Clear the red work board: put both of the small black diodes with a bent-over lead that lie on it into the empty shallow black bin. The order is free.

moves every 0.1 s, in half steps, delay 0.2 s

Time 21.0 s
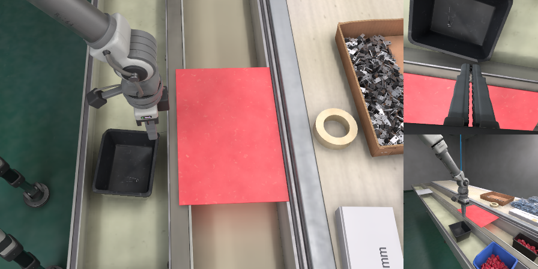C562 R475698356502600500487500599004e419569354

R457590487
R482598494500500503500
R496586498
R500564500
R500540500
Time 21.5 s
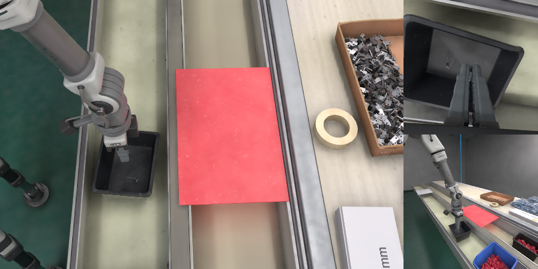C562 R464719353500600500487500599004e426578352

R500522500
R501510502
hold
R500500500
hold
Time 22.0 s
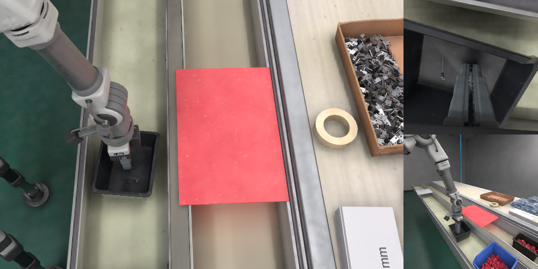C562 R464725353500600500487500599004e429583353

R500500500500500500510
R500500500
hold
hold
R500498500500500500508
R500480500
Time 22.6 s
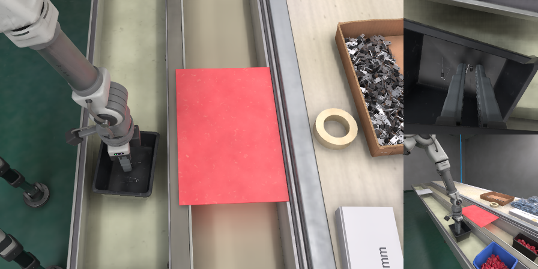C562 R464725353500600500487500599014e429583352

R500458500
R500428500
R500408500498500501528e452434509
R500394500e444428508
R500394500e443432504
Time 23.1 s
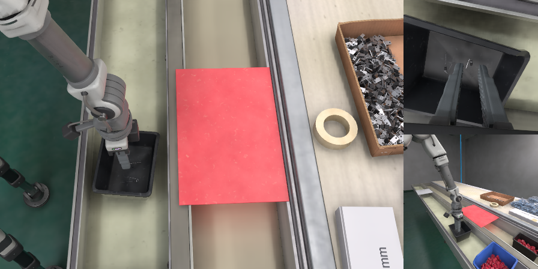C562 R464714353501600500487500599028e422573353

R500414500e452448499
R500438500e463464500
R500468500e482482500
Re493494501
hold
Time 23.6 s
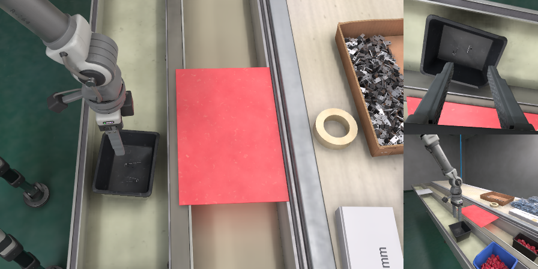C562 R464693353500600500487500599050e412561353

hold
hold
R500500500
hold
hold
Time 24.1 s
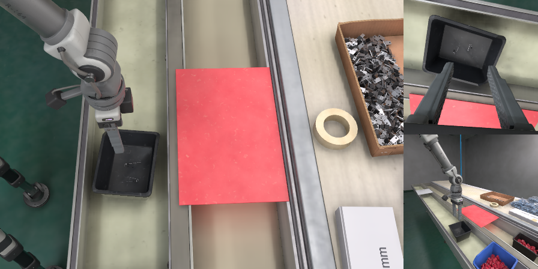C562 R464692353500600500487500599050e411561354

hold
hold
hold
hold
hold
